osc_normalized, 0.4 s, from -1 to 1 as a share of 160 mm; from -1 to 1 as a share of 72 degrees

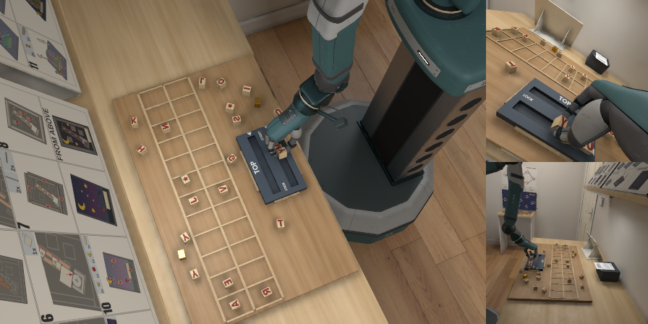R 446 92 63, 2 18 -98, 100 -5 1, 8, tips 15 30 124, 16 62 125, 6 44 71. Base. Camera 753 526 1206, -17 -35 -92, -92 38 2

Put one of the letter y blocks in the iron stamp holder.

[-0.001, -0.001, -0.043, 0.002, 0.003, 0.001, 1.00, 0.000, 0.000, 0.000, 0.000, 0.000, 0.000, 0.000, 0.000, 0.000, 0.000, 0.000, 0.000]
